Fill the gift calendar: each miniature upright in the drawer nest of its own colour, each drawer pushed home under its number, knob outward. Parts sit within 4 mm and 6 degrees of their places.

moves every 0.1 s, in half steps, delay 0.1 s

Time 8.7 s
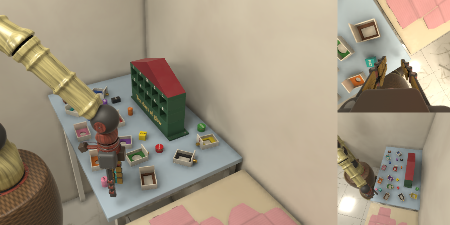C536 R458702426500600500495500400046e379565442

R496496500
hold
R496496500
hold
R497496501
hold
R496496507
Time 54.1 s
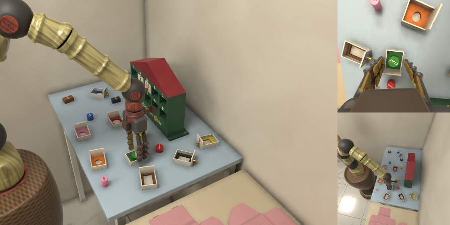C536 R473709477496600498440499580065e398572459

R531500518489520528500
R530506517490520526500
R524512511493516521500
R510510506496510511500
R502508501498504503489
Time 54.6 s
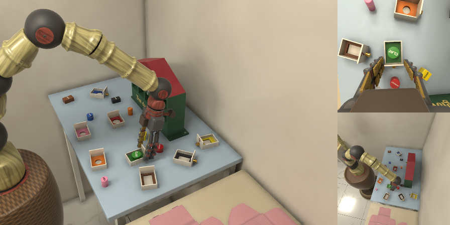C536 R481712480475597492453495588065e415582465

R496502500
R496500500
hold
hold
hold
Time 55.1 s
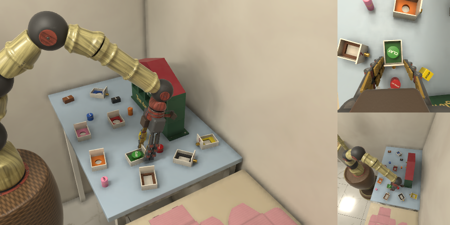C536 R480713480475597492453495588060e416583465

hold
hold
R498496499500500500496
hold
hold
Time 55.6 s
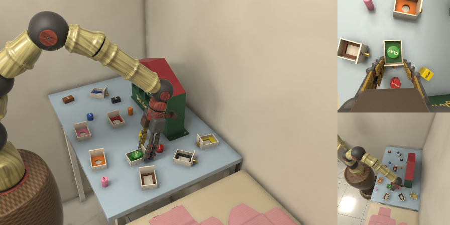C536 R480713480475596492453495588056e416583465

hold
R497484501
R497468501500498500500
R497442501500490500500
R496424500500478500500
R496412502500456500500
